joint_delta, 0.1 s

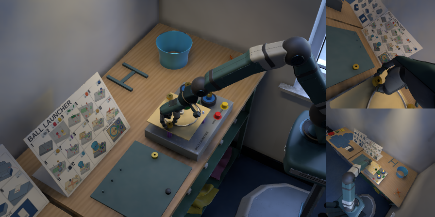R joints -19 25 103 14 0, 614 211 975, 0 0 -100, 94 34 0, 6, tips 5 31 124, 26 60 126, 6 44 70. Torso joints 602. Base. Camera 190 1210 2249, 28 -62 -74, -91 -42 0

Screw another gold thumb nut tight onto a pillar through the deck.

R501500500500500494t503509498i498492497m500500500 B500500500
